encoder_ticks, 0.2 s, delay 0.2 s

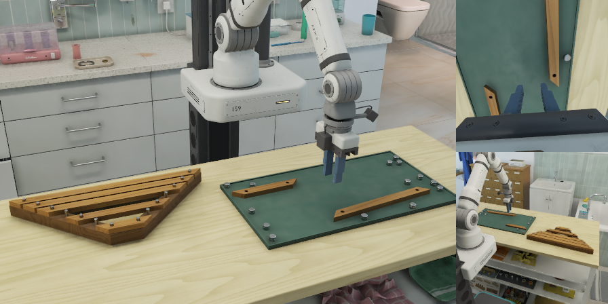R joints -3 42 99 -1 39 -90, 616 29 95, 0 -1 -100, 100 7 0, 31. Torso joints 590. Base. Camera 1626 -635 746, -83 32 -45, 36 93 1
2012,2525,3176,2042,2493,1022,31,590,0,0,2048

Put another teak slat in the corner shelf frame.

1915,2604,3057,2047,2532,1101,31,590,0,0,2048
